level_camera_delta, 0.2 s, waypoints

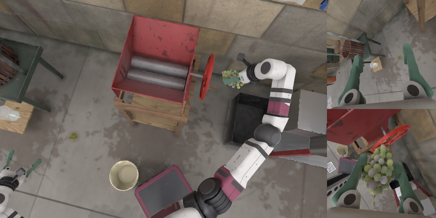R 305 874 363, -34 91 24, 83 16 54, 69. L -628 970 17, -2 61 79, 82 46 -34, 100. Camera 1916, -1 97 24, 100 1 0

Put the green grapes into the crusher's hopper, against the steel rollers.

R499498499500500500498 L500499500500500500500
